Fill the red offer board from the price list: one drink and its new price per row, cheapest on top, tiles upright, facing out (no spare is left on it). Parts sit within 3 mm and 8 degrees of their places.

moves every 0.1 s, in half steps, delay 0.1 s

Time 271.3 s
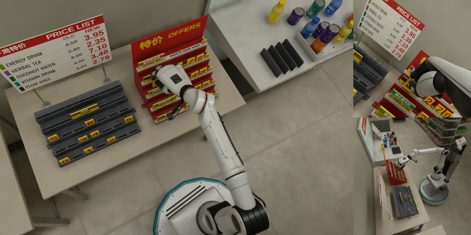C569 R509774393478593530445462575000t526576670i531597681m506591683r487547596l472547589e581732255

R551464590503498499500
R548470586503498499500
R542478584
R537484577502500501500
R530492563
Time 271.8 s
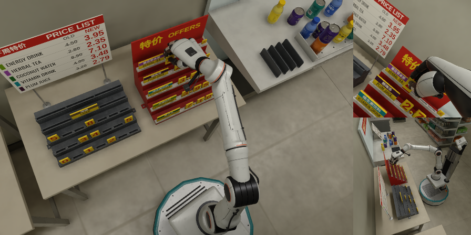C569 R522765417478593529443464574000t525576670i531597681m506591683r487547596l472547589e577735277

R525500549502500501500
R516508532
R507518514
R500518500
R502514496
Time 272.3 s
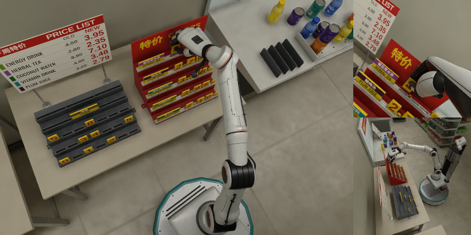C569 R527767429477593528443464573000t525576670i531597681m506591683r487547596l472547589e577739289

R502508496
R501504498
R499502497
hold
hold
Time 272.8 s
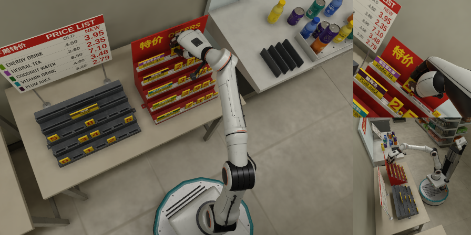C569 R527770429477593529443463573000t525576670i531597681m506591683r487547596l472547589e577739288

hold
hold
hold
R500496496
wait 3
R503500499499498502500
R503502504498496504500
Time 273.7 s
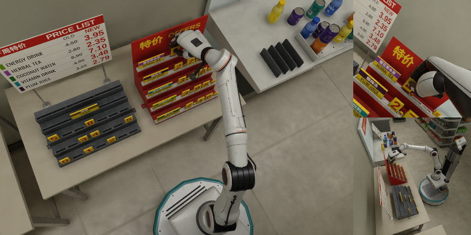C569 R527770429477593529443463573000t525576670i531597681m506591683r487547596l472547589e577738287

R502506505497494505500
R501508503
R501508498
R499508497
R501510498502500501500
